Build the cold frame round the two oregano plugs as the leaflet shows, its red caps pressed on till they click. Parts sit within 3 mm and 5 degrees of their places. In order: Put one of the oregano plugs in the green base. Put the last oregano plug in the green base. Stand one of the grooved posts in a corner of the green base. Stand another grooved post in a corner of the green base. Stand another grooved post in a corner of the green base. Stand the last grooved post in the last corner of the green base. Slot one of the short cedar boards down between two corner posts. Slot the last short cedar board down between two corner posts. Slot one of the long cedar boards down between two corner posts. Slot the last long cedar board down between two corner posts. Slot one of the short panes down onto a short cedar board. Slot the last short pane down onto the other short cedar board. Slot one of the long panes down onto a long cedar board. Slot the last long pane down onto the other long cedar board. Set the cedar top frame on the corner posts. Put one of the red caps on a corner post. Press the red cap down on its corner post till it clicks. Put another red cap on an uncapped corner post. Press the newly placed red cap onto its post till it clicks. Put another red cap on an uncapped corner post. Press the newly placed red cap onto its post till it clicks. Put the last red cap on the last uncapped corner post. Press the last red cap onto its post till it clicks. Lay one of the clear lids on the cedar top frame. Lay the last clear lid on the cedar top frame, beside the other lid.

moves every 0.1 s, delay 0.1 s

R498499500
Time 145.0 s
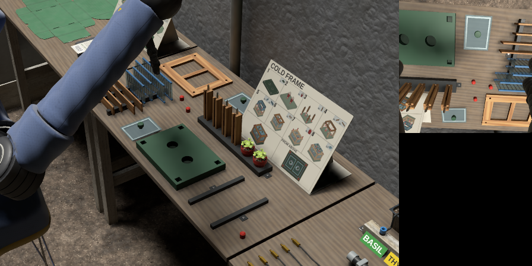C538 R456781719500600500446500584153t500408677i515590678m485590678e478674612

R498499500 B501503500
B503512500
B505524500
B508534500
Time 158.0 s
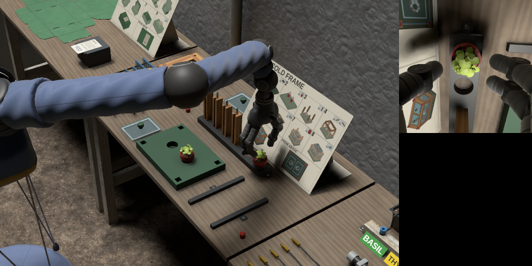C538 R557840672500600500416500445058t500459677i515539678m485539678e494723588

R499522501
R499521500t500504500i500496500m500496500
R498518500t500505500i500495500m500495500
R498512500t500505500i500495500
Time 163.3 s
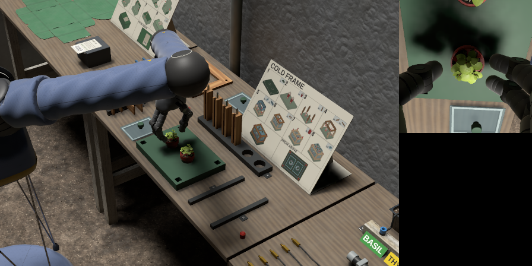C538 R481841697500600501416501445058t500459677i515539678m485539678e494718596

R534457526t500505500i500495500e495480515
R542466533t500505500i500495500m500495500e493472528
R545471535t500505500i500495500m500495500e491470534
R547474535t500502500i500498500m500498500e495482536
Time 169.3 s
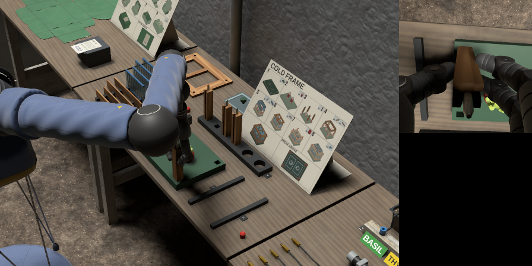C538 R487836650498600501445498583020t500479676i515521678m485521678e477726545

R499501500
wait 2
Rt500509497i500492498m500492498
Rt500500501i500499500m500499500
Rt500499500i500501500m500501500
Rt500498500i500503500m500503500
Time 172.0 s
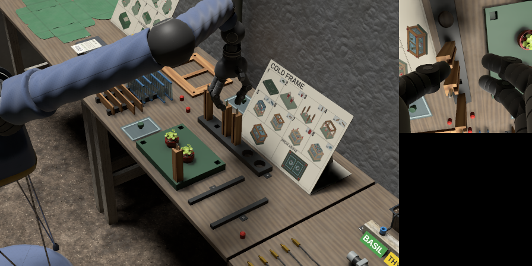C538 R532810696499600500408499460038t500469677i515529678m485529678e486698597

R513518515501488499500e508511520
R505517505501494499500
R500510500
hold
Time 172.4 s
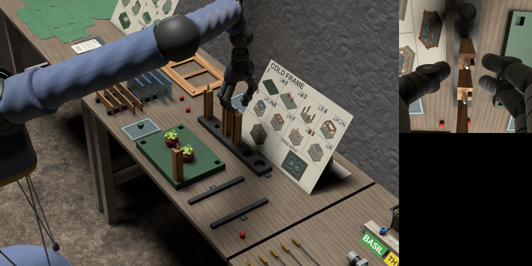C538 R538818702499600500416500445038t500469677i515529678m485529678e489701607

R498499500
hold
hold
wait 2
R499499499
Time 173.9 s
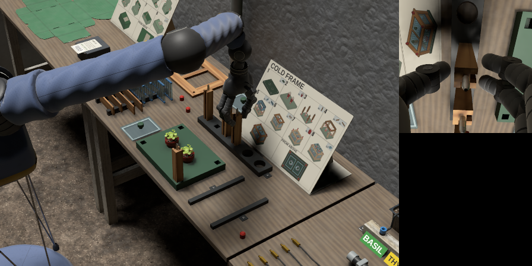C538 R537833701500600500417499445037t500470677i515529678m485529678e493711607

R498507501t500505500i500495500m500495500
Rt500505500i500496500m500495500
Rt500505500i500495500m500495500
R499499500t500501500i500495500m500499500
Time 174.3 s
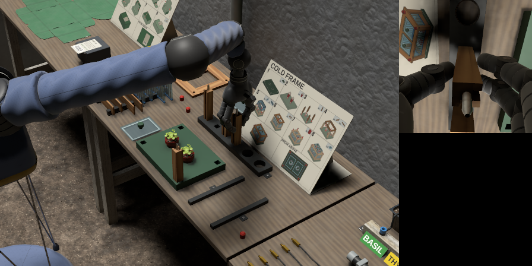C538 R537838701500600500417500445025t500476677i515523678m485523678e495715607

Rt500504498i500498499m500497499
Rt500512495i500493497m500491497
Rt500519492i500488495m500486495
Rt500520492i500486495m500485494
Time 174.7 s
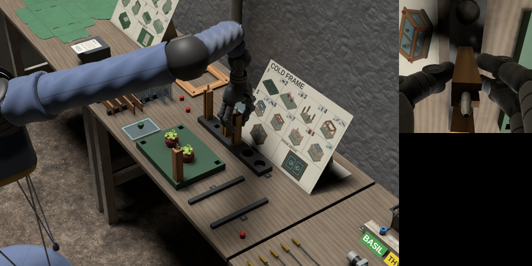C538 R537838701500600500417500445022t500477676i515522678m485521678e495715607

R498496500
R498486500t500518493
R497476498
R491474487
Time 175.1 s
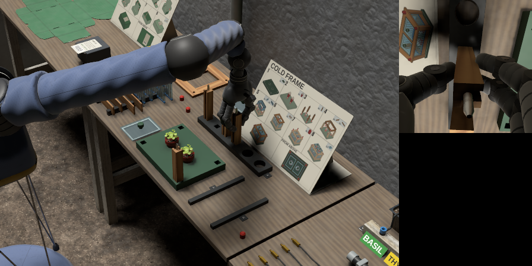C538 R537836701500600500417500445020t500479676i515521677m485521678e494714607

R483476472
R475482459e490493456
R471487452e488496450
R471493453e489502451
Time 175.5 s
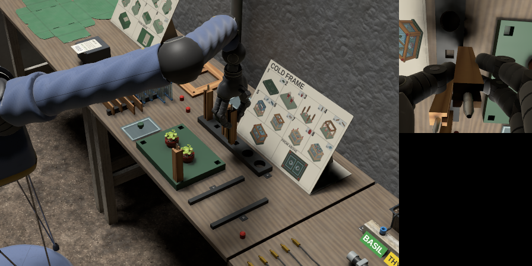C538 R531827690500600500416500445020t500479676i515521677m485521678e490709593

R475499460e491506459
R483506474
R491510488
R496508496
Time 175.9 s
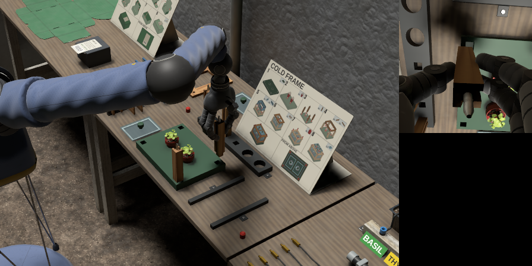C538 R521827673501600500417501445020t500479676i515521677m485521678e486710574

R498502499499501500500
hold
hold
hold
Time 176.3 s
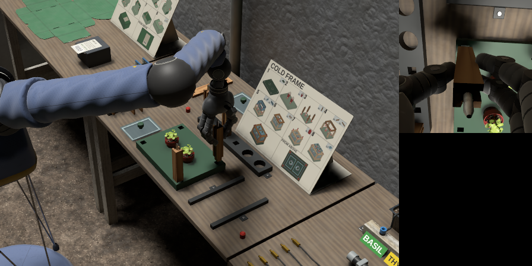C538 R520829672500600499416500446020t500479676i515521677m485521678e486712574

hold
R499498501
R499498502
hold
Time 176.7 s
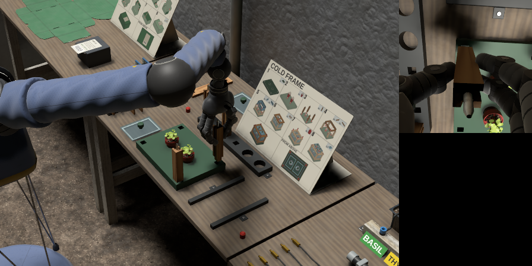C538 R520829672500600499416500446020t500479676i515521677m485521678e486712574

hold
hold
R499502500500499501500
R499506500499498502500
R499508501
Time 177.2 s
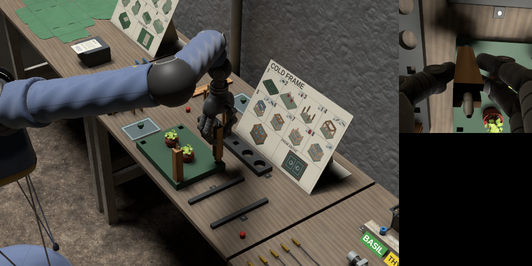C538 R520830672499600499417499445020t500479676i515521677m485521678e487712574

R499509501
R498511500
R498512500
R499507500
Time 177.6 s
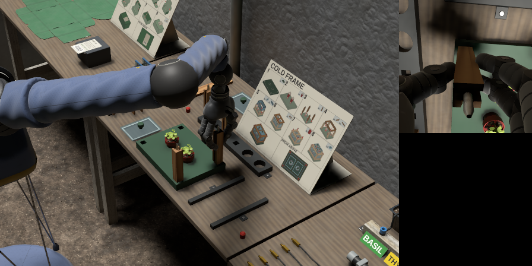C538 R520835672498600498417498444020t500479676i515521677m485521678e488714576

hold
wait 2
Rt500509497i500493498m500492498
R498498501t500500501i500499500m500499500
Rt500498500i500501500m500501500
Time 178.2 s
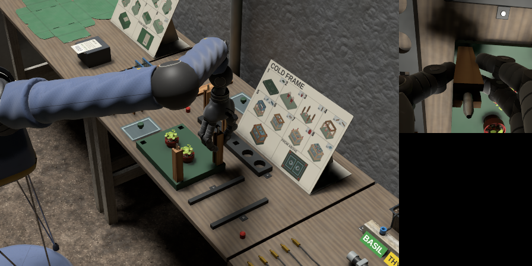C538 R520837672498600499417498444021t500478676i515522678m485521678e488715576

R499499500t500498500i500503500m500503500
Rt500497499i500504500m500504500
R499496500t500494500i500507500m500507500
R498485501t500494500i500505500e497493500
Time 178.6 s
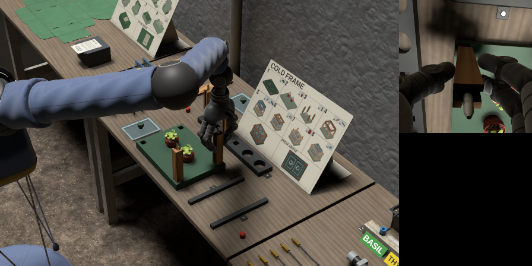C538 R520837672498600498417498444028t500475676i515525678m485525678e488715576

R498472501e494487499
R498458501e492484497
R499450502t500499500e491481498
R501445509e492477507
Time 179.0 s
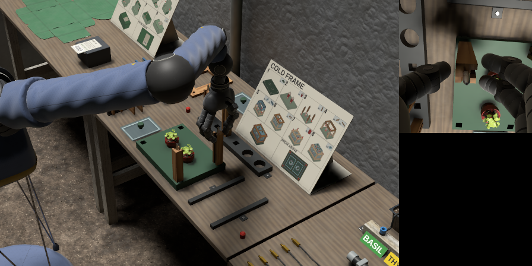C538 R520823672499600499417498444037t500470676i515529678m485530678e486710575

R504448521e495475518
R508466540500501500500e503481538
R510486556
R512502563500500499500
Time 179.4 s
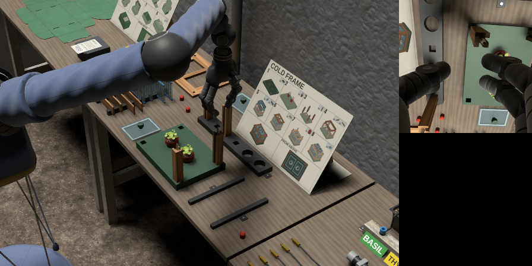C538 R523805685499600499417498445038t500469676i515529678m485530678e484699583

R512510561
R510518553
R507524542e510514542
R503525524501500498500e508514524
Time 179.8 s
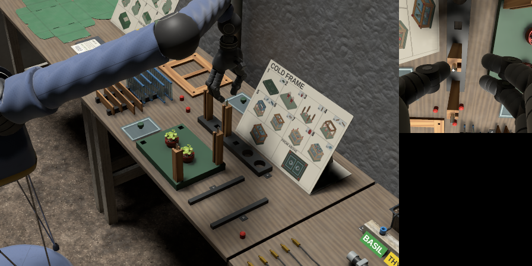C538 R528811710499600499417498445038t500469676i515529678m485530678e489700609

R501520509e506513507
R499511500e504509500
hold
R499499500
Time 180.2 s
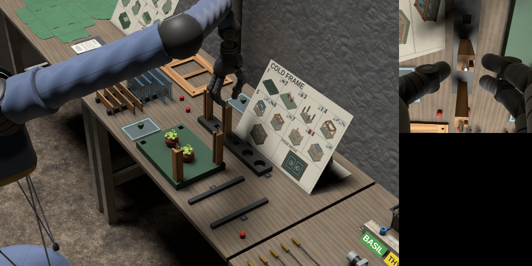C538 R529819714500600499417500445038t500469676i515529678m485530678e491704616

hold
hold
hold
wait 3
R498511499
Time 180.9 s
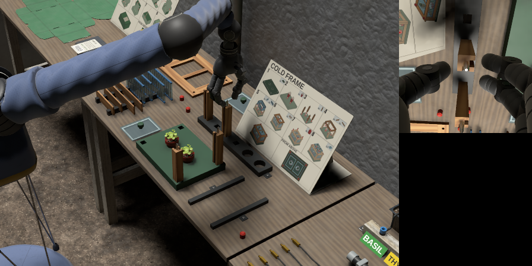C538 R529819714500600500417500445038t500469676i515529678m485530678e491704615

R497525499500501500500
R498534499
R499535500501500500500t500504500i500496500m500496500
R498530500m500495500
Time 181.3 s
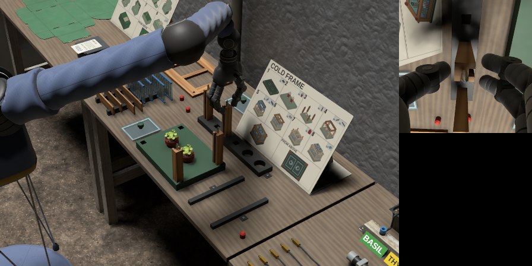C538 R529828714500600499416500445038t500469676i515529678m485530678e493709616

R498520500t500504500i500496500m500495500e504511504
R498509501t500504500i500496500m500495500e502505504
Rt500504500i500496500m500495500
Rt500504500i500496500m500495500
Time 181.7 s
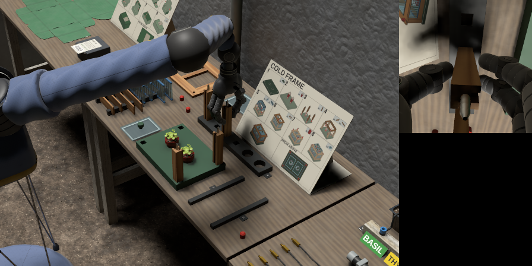C538 R529839714500600500416500445028t500474676i515525678m485524678e495714616

Rt500504500i500496500m500495500
R499498500t500499500i500495500m500499500
Rt500506498i500496499m500495498
Rt500514495i500491497m500489496
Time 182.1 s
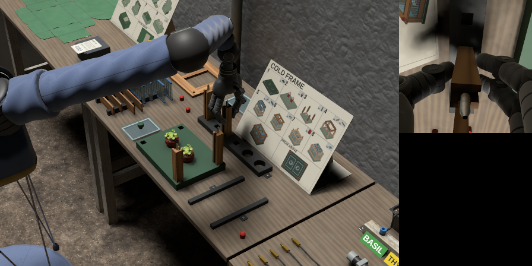C538 R529839714500600500416500445023t500476677i515522678m485521679e495714616

Rt500521492i500488495m500485495
Ri500487495m500486495
Rt500519492i500486494m500484494
Ri500486495
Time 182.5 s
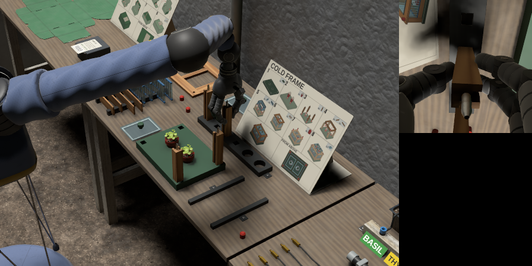C538 R529839714500600500416500445020t500478676i515521678m485520678e495714616

R498497500
hold
hold
hold
R499488501
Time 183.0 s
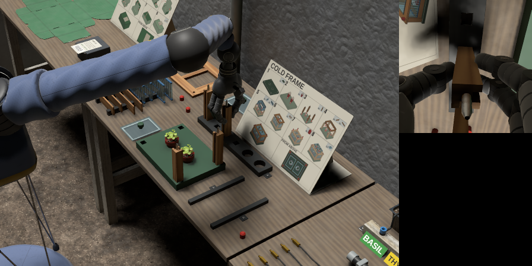C538 R529838714500600500416500445020t500478676i515521678m485520678e495714616

R497477501500499500500
R489475502500491500500
R480481504499482500500
R474486506499475500500
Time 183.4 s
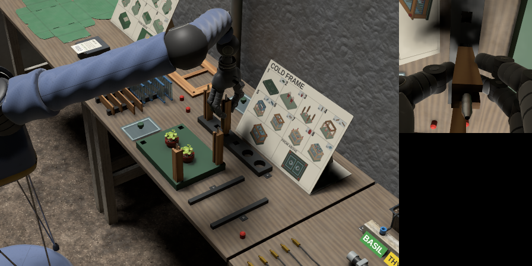C538 R527831714500600501420500441020t500478676i515521678m485520678e493710615

R471490507500471500500e494487504
R471493506500469500500e494487503
R472494505500469500500e495489504
R473495505500470500500e496491504
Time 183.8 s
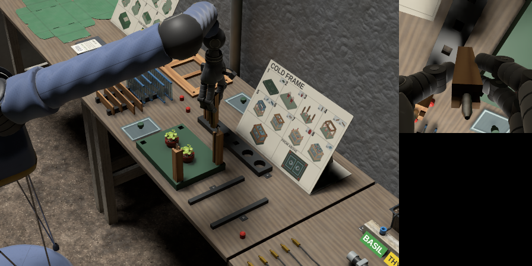C538 R516827717501600500451500413020t500478676i515521678m485520678e490704616

R474496506500470500500e500500501
R474496506500469501500e504508500
R474496505500469501500
R472497506500470500500
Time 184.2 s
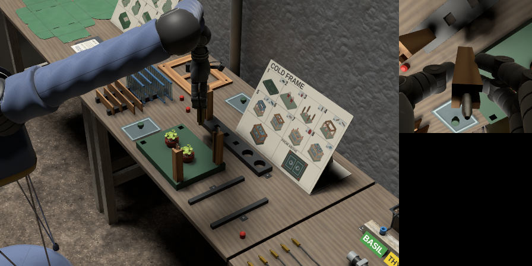C538 R504826719501600500497500400020t500478676i515521678m485520678e490702617

R470497507500470500500
R470499506500472500500
R473502505500477500500
R482507504500485501500
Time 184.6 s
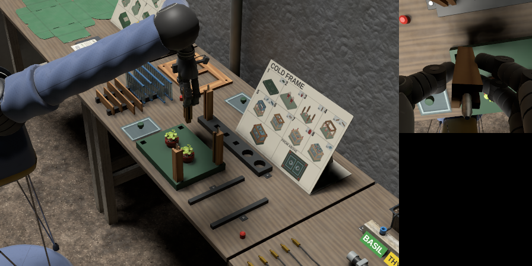C538 R492826721501600500541500409020t500478676i515521678m485520678e488699620

R490509502500492501500
R496506501500496500500
R498501500500499500500
hold
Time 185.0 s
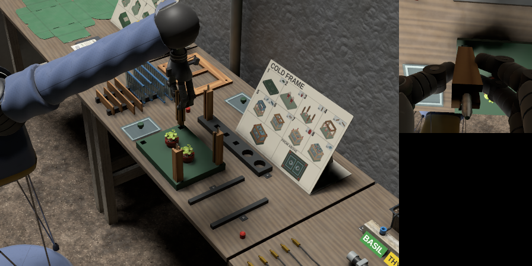C538 R487829722501600500555500417020t500478676i515521678m485520678e489700622

hold
R499503500499500500500e500500505
R499507500498500499500e500501510
R498509500
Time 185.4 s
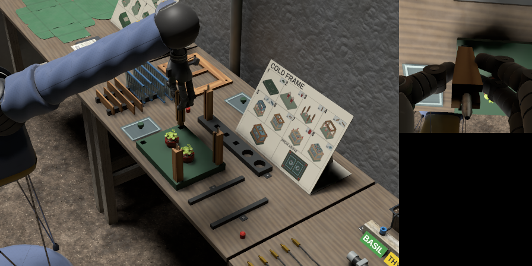C538 R487830722500600500555500416020t500478676i515521678m485520678e488699623

R498510500
R499511499
R499512500
R499507500
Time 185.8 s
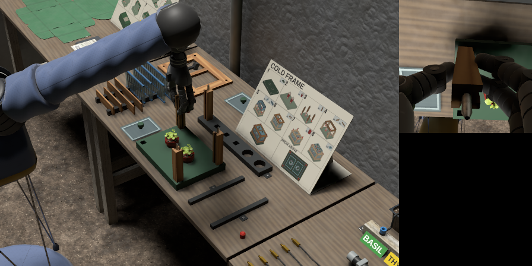C538 R487835722501600498555498416020t500478676i515521678m485520678e489702625

hold
R498500500
hold
Rt500514495i500489496m500488496
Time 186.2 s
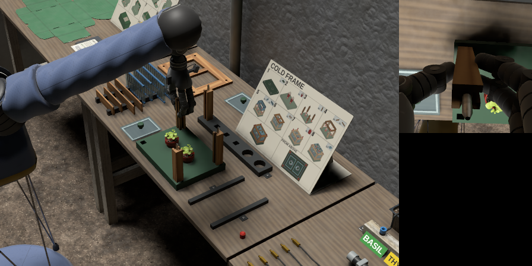C538 R487837722501600499555498416020t500478676i515521678m485520678e490703625

R499499501t500505499i500496499m500496499
Rt500499500i500501500m500501500
R499499500t500498500i500502500m500502500
Rt500497500i500503500m500503500
Rt500496500i500504500m500504500
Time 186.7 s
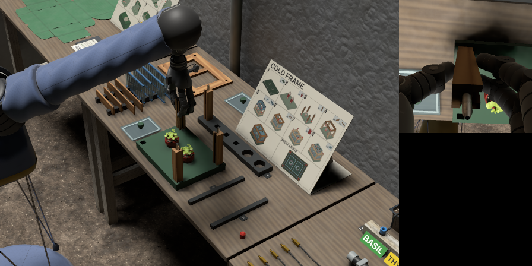C538 R487837722501600499555498416024t500476676i515522678m485522678e490703625

R498496500t500493500i500506500m500507500
R498485501t500495500
R499472501
R499459500e490479492
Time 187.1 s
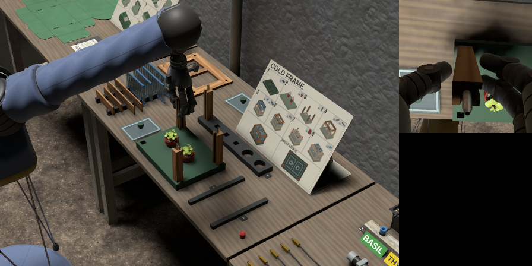C538 R487835722501600499555498416036t500470676i515528678m485528678e489702625

R500451501i500501500e487475491
R507447507e487476496
R518452513e489480504
R533474523500500501500e495493520
